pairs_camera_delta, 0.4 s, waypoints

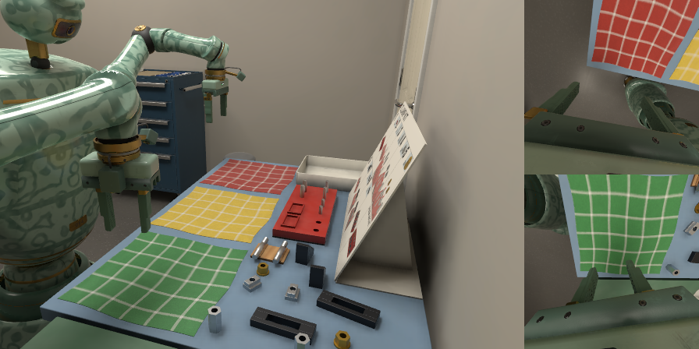R -230 84 618, -3 93 36, 100 4 -4, 51. L -154 -200 1227, -2 93 36, -29 34 -90, 110. Base. Camera 430, 2 -93 -36

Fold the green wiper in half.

R: position x=+20 y=+30 z=-33 rotation rx=-0.7 ry=+11.9 rz=+4.3 grip=-5 | L: position x=+0 y=+0 z=+0 | base forward=+0 left=+0 turn_left=+0.0
